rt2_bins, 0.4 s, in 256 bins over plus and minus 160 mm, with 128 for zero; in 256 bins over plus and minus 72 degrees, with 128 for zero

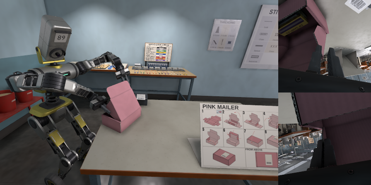R 492 -26 118, 91 -18 -36, 20 98 1, 2. L 494 234 220, 59 -26 -76, 69 66 30, 14. Base. Camera 900 -600 541, -32 87 -39, 93 36 4

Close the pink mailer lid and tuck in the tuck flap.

0 128 128 128 128 128 128 255 166 123 169 160 139 71 130 128 128 128
